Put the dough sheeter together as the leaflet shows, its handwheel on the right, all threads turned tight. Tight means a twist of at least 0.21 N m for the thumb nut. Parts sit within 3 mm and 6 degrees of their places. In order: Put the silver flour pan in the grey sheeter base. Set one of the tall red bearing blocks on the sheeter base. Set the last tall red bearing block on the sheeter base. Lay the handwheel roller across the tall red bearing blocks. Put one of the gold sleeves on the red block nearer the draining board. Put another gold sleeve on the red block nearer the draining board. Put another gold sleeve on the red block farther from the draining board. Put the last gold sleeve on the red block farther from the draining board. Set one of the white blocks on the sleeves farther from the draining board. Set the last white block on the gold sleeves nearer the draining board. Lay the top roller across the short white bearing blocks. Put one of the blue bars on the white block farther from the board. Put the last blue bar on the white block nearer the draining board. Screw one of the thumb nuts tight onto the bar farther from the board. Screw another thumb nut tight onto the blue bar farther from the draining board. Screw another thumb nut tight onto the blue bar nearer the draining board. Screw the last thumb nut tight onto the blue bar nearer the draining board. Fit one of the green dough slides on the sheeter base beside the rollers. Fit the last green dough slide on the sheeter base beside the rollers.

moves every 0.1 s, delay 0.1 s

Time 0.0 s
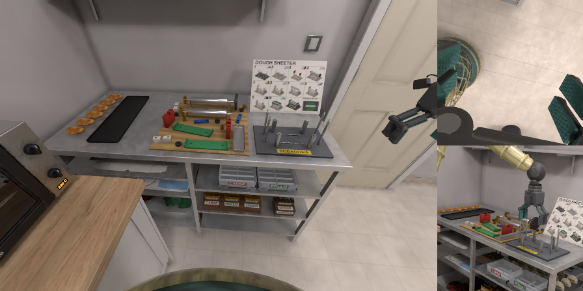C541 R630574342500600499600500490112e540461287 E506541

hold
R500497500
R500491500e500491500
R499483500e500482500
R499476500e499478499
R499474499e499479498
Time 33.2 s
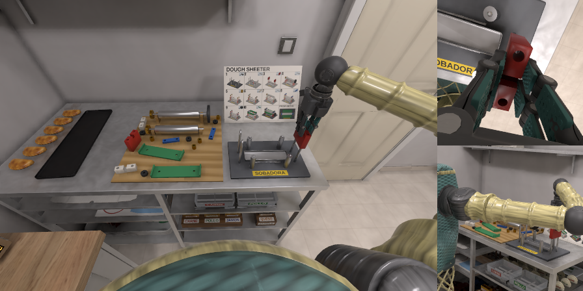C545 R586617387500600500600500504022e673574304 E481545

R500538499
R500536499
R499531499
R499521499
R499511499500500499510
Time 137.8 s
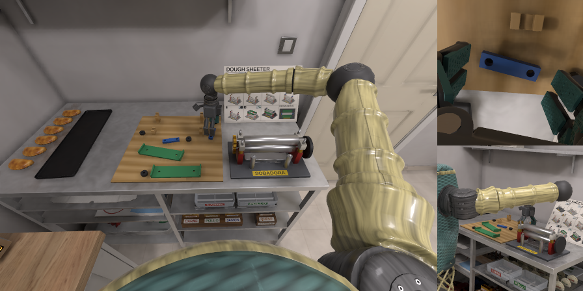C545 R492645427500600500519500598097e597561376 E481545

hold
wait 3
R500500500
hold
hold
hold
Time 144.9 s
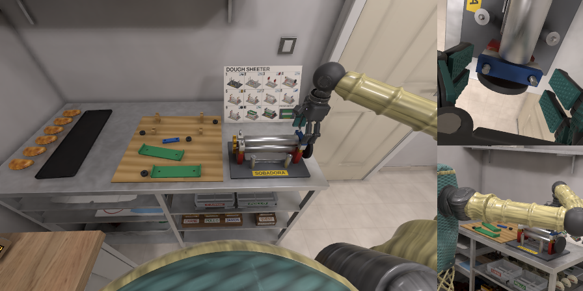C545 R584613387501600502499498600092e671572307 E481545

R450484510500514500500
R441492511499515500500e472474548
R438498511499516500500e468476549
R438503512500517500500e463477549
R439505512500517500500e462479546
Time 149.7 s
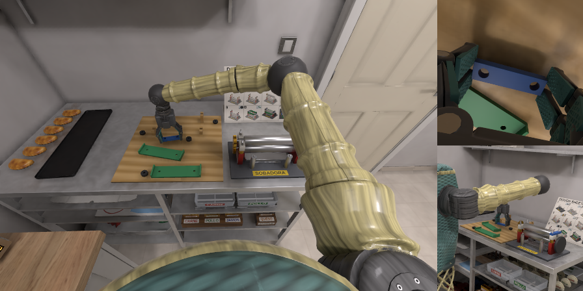C545 R444645413500600501597499526084e558556383 E481545

R542468486500480500500e547482493
R548469483499477500500e553484490
R550470482499476499500e553487488
R551472482499475499500e554488485
R552473481499475499500e553491483
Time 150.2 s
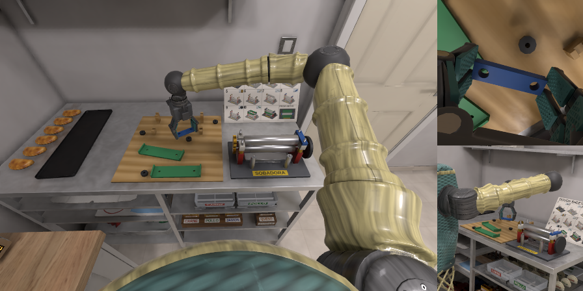C545 R468629404500600502579499562084e586548377 E481545

R554475481499475499500e555495480
R554477481499474499500e553497478
R554478481499474499500e553499475
R554479480499474499500e554501472
R555482480499473499500e552504470
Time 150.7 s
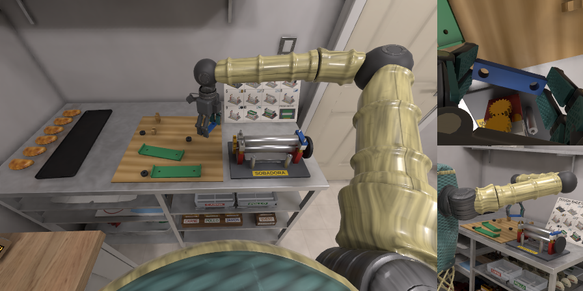C545 R497615394500600501540499591084e617547364 E481545

R554486481499474499500e549508469
R546492483499477499500
R537498486499482499500
R524504491500488499500
R513508495500493499500
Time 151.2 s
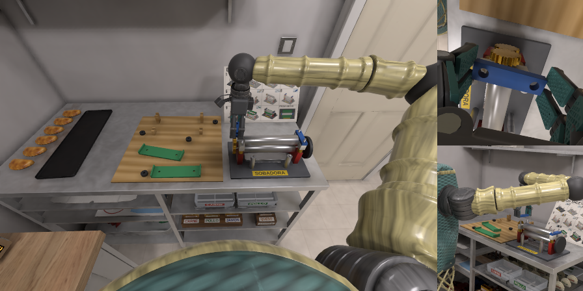C545 R522611385500600501500499600084e638552349 E481545

R504506498
hold
hold
hold
hold
hold
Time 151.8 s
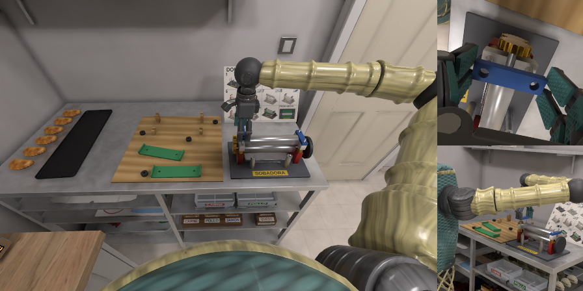C545 R524613385501600501496499600084e639552349 E481545

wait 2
R499501500
R498503500
R498504499500501499500
R499505499
R500505500
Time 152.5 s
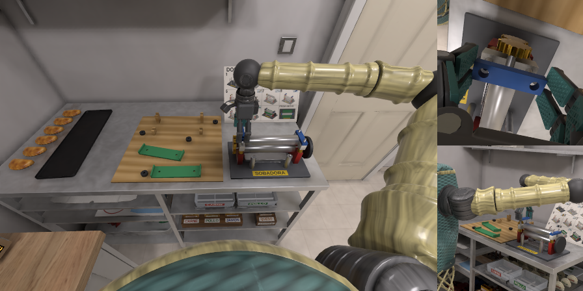C545 R524615385501600501497499600084e638552350 E481545

R500504500
R499504499
R499505499
R499505500
R500504500
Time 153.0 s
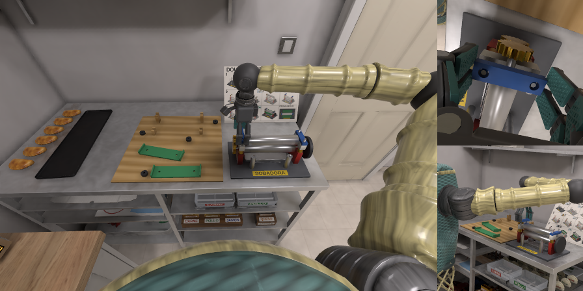C545 R524618385501600501497499600084e638553350 E481545

R500504500
R499505499
R499505499e500505501
R499504500
R499504500
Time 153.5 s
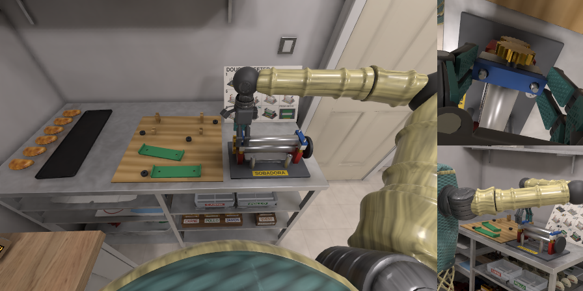C545 R524620385501600501497499600084e638555350 E481545

R499504500
R499504499500500500510
R499502499500500500508
R500500500
hold
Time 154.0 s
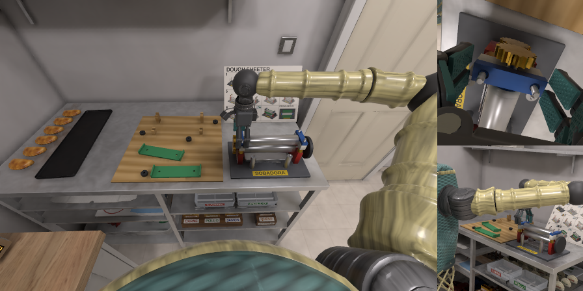C545 R524622385501600501497499600092e638555350 E481545

hold
hold
R499492499
R498484500
R494476502500499500500
R488472505500498500460e491490506
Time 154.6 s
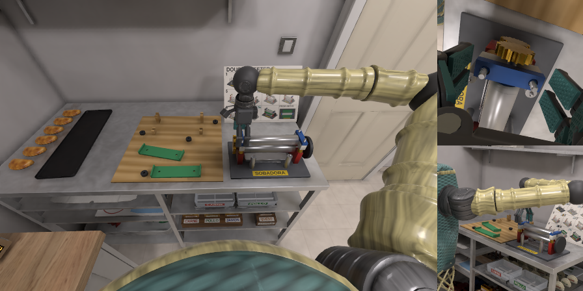C545 R523617385501600501497499600092e637552350 E481545

R476479511500497500460e480490515
R465491518500496500460e466490524
R455503523500495500460e458492529
R451512524500494500500e454496530
R450518524500494501500e452500529
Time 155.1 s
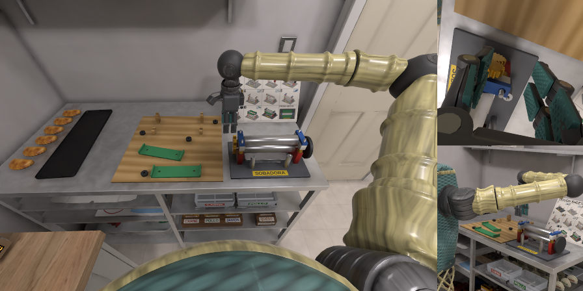C545 R506611394501600500489500599044e618548363 E481545

R451522524500494501500e452505527
R453525524501494501500e453508524
R454528523501495501500e453511522
R455530522501495501500e453513520
R456532521501495501500e456515517
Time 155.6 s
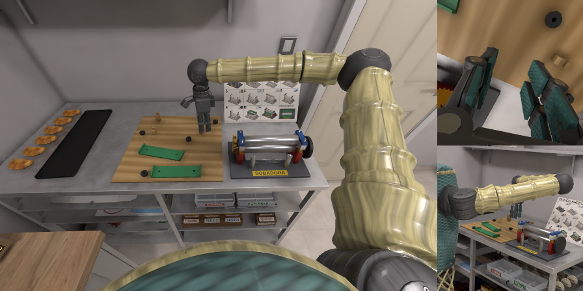C545 R480624407501600499478501598041e592552376 E481545

R461534519501495501500e460517514
R468533516501496501500e465517511
R480527511501497501500e477514507
R490519505e488511504
R497509501
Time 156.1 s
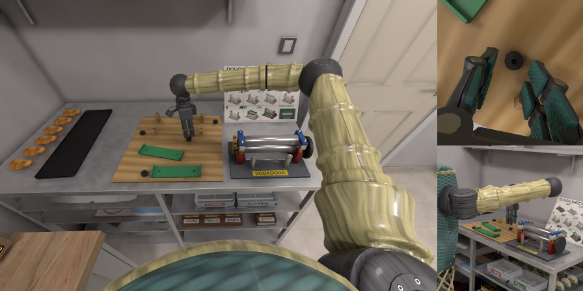C545 R463641415500600499471501596041e576560381 E481545

R500503500
hold
hold
R500504500
R500508500
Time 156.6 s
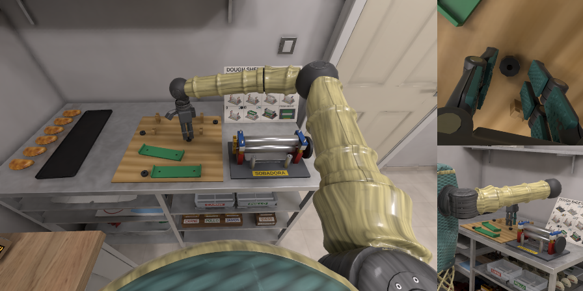C545 R462642415500600500471500596041e576561382 E481545

R500514500500499499500
R500517500
R500514500e499509501
R500509500501500500476
hold
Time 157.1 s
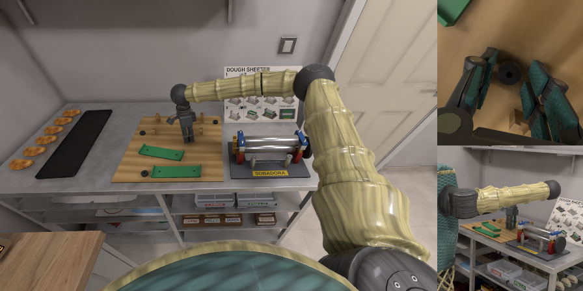C545 R463650416500600500470500595041e575564382 E481545

hold
R499500499
R500499500
R500494500
R501487500
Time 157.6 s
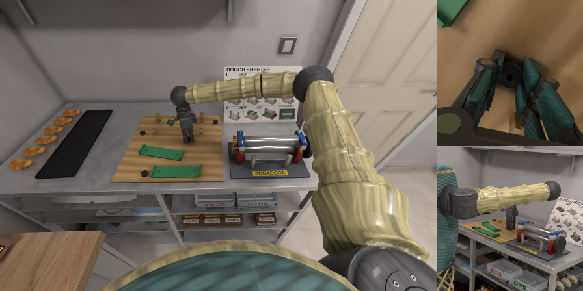C545 R463650416500600501470499595025e575564382 E481545

R504478498500499500500
R510469497500497500500e514488496
R521463496499494500500e524486493
R533463494499491500500e535483489
R544464492499489500500e545485485
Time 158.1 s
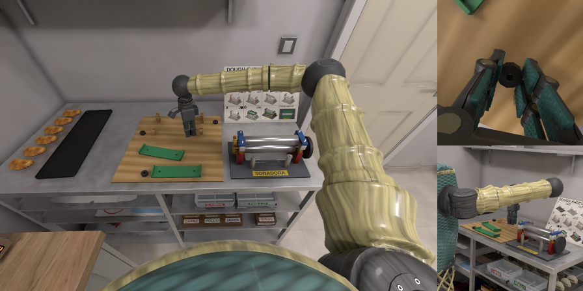C545 R470635414500600501464499593025e586556379 E481545

R551467491499487500500e550489482
R556471490500485499500e552492479
R558474489500484499500e553495476
R559478489499484499500e553498473
R560480489499484499500e553501470
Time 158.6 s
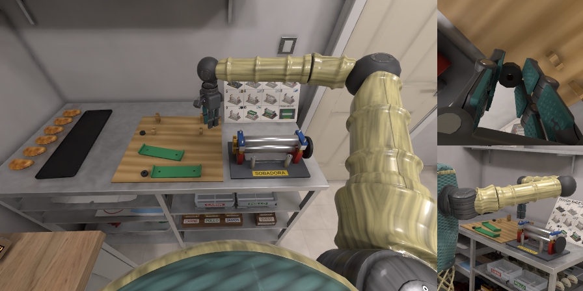C545 R499619409500600502440499580025e615552366 E481545

R560483489499484499500e551503468
R561484489499484499500e549505466
R561486489499484499500e549508463
R562488489499483499500e545510462
R562490488499483499500e545514459
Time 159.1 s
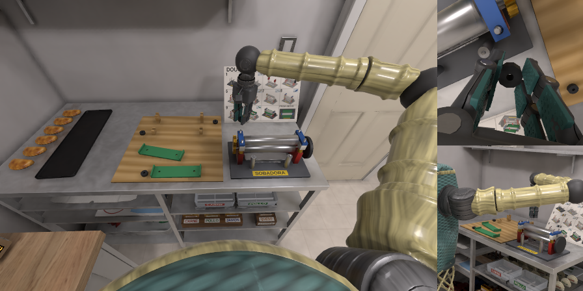C545 R532610404500600501419499559025e642556347 E481545

R562491488500483499500
R562492489500484499500
R562495488499484499500
R560498489499484499500
R555501490500485500500
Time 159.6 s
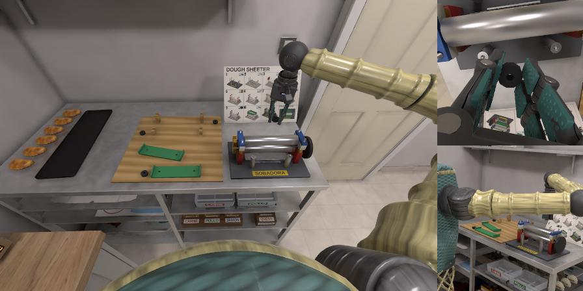C545 R566606398500600501405500531025e663565322 E481545

R545505492500488499500
R534509494500491499500
R520510496500494499500
R510509497500497499500
R503505498
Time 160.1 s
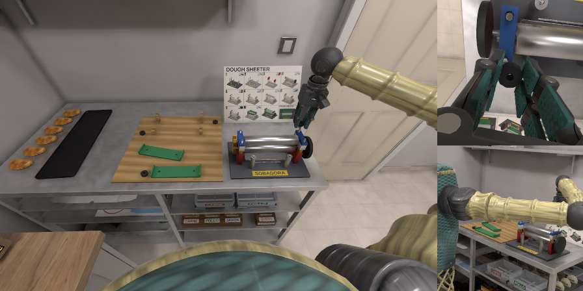C545 R585610394500600501401500513025e670571310 E481545

hold
R499499500
hold
hold
R499502499
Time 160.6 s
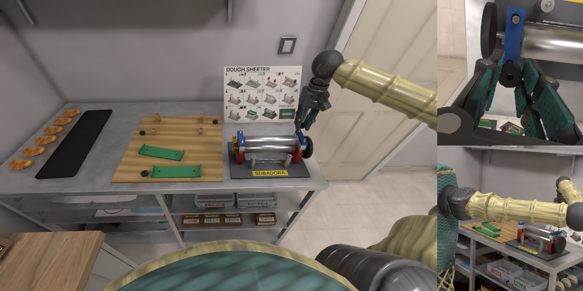C545 R586610394501600501401501513025e670571310 E481545

R499504499
R500505500
R500504500
R499504500
R499503500
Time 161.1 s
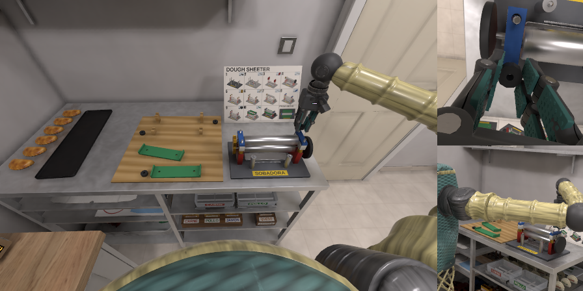C545 R586613394501600501401501513025e670572309 E481545

R499503500
R499504500
R500504500
R500504500
hold
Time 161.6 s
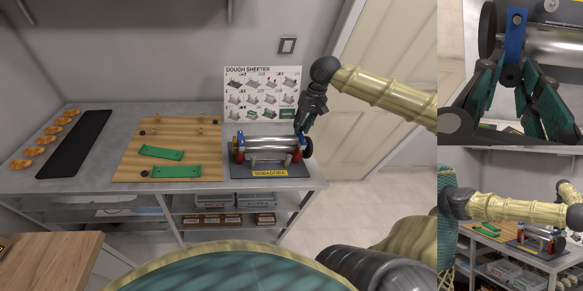C545 R586615394501600501401500513025e670572309 E481545

R499502500
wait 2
R499501500500522501504
R499500500500543501500
R499500500501550500500
R499500500501551500500
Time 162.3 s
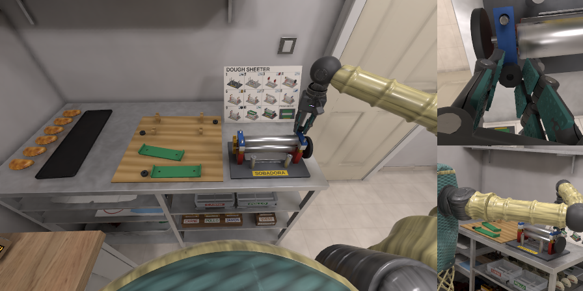C545 R586615394500600501414500552025e670572309 E481545

R499500499500552501500
R499500499500551501500
R499500499500551500500
R499500499500551500500
R499500499501551501500
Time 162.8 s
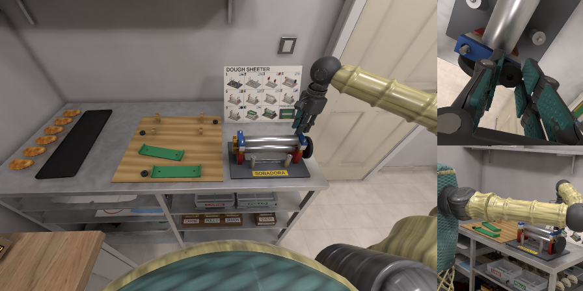C545 R586615394500600501495499600026e670572309 E481545

R499500499501551500500
R499500499500551500500
R498500499500551500500
R498500499500551500500
R498500499500551501500
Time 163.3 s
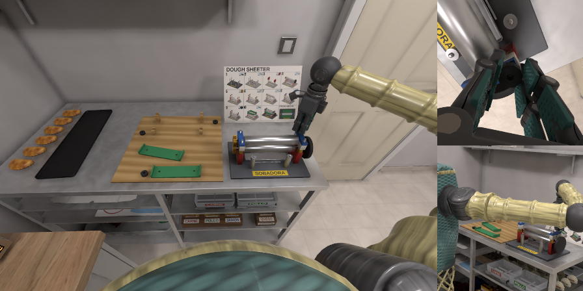C545 R586615394500600501580499560026e670572309 E481545

R498500499500551501500
R498500499500551501500
R498500499500551501500
R498500500500551501500
R498500500500551501500
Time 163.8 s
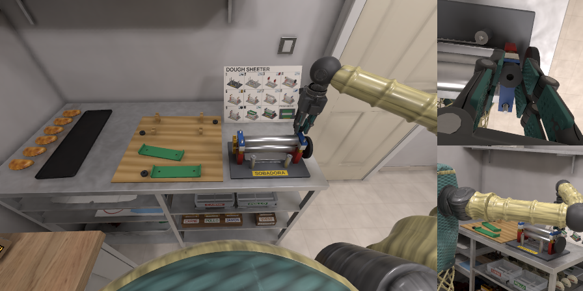C545 R586615394501600501594500467026e670571309 E481545

R498500500500551501500
R498500500500551501500
R498500500501551501500
R498500500501551501500
R499500500501551501500
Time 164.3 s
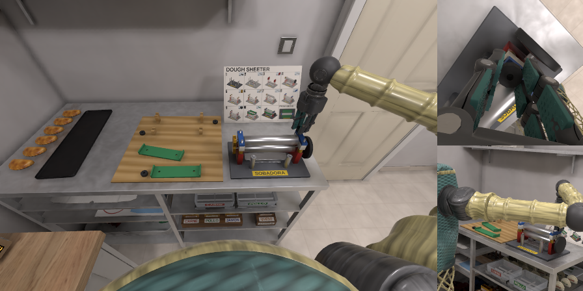C545 R586615394501600501526501403026e670571309 E481545

R499500500501551501500
R499500500501544501512
R498500500501508500500
R498500500500470500500
R499500500500454500500
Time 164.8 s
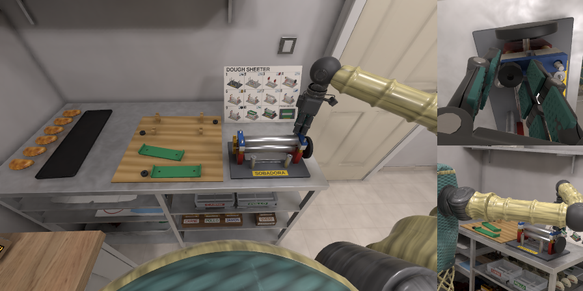C545 R586615394501600501474501403038e670571309 E481545

R500499500500451500500
R500499499500450500500
R499499499500450500500
R499500499501451500500e501504500
R499499500501451500500
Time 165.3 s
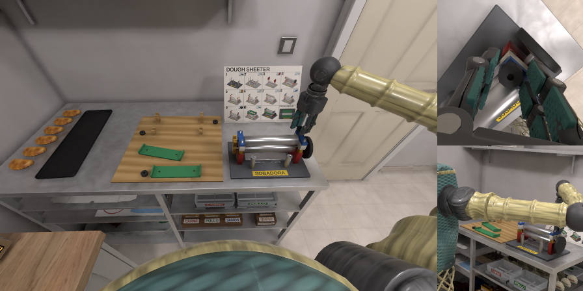C545 R586615394500600501563501422038e671572309 E481545

R499500499500450499500
R499499500500450499500
R499500499500451500500
R500499499500451500500
R500499499500450499500
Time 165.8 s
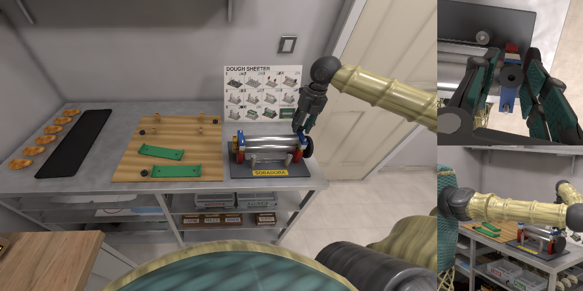C545 R586615394500600501600500505038e671571309 E481545

R499499500500450499500
R499500500500451500500
R500500500500451500500
R500499499500451500500
R499499500500450500500
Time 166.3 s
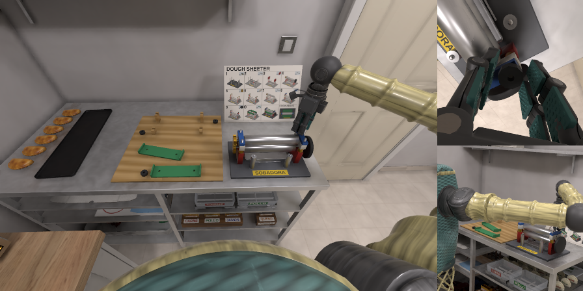C545 R586615394500600501554499584038e670571309 E481545

R499500500500450499500
R499500499501451499500
R500499499501451500500
R500499500500450500500
R499499500500450500500
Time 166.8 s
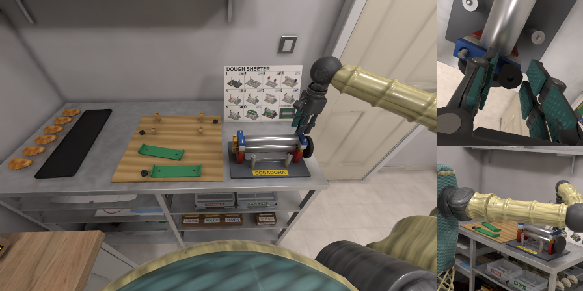C545 R586615394500600502463499593038e670571309 E481545

R499499500500451500500
R499500500500451499500
R499500499500450499500
R499500499500450500500
R500499500500451500500
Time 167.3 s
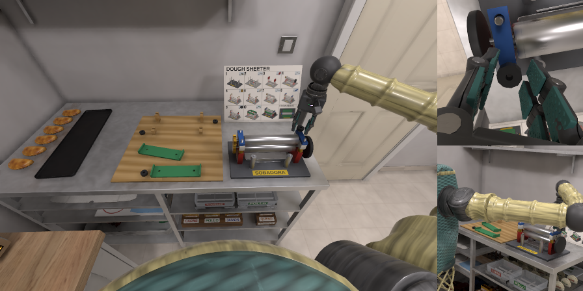C545 R586615394500600501403500524038e671571309 E481545

R500499500500451500500
R499499500500451500500
R499499499500457500500
R499499499500475500500
hold
